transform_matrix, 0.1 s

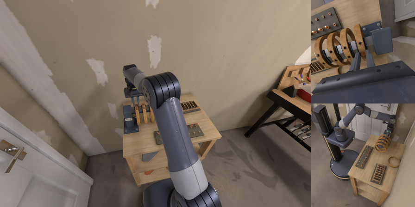R 590 171 189, -9 -2 -100, -4 100 -2, 18. Base. Head -10 43. Camera 23 140 711, 72 -12 -68, -17 -99 0
matrix: -0.996 -0.037 -0.085 0.590 -0.036 0.999 -0.018 0.171 0.086 -0.015 -0.996 0.189; gripper: 0.018
base: 0.000 0.000 0.000
head: -0.169 0.749

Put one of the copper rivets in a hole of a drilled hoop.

matrix: -0.995 -0.037 -0.089 0.590 -0.036 0.999 -0.019 0.171 0.089 -0.015 -0.996 0.189; gripper: 0.027
base: 0.000 0.000 -0.001
